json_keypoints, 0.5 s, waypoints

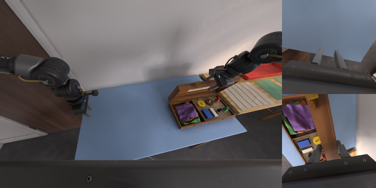R 538 -426 219, 30 6 -95, 93 19 31, 49. L 385 302 152, 0 0 -100, -98 -20 0, 36. Base. Head 0 52. Camera 126 0 647, 62 0 -78, 0 -100 0
{"right": {"points": [502.4, -433.3, 332.7, 506.1, -432.1, 207.9, 570.7, -418.9, 229.2]}, "left": {"points": [384.6, 302.3, 272.0, 357.3, 296.2, 152.0, 412.3, 307.5, 152.0]}, "base": [0.0, 0.0, 0.000], "head": [-0.001, 0.901]}

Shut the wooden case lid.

{"right": {"points": [447.0, -444.1, 315.6, 471.3, -438.6, 193.2, 531.3, -426.3, 225.3]}, "left": {"points": [384.7, 301.5, 271.2, 357.5, 295.4, 151.2, 412.4, 306.7, 151.3]}, "head": [0.000, 0.901]}
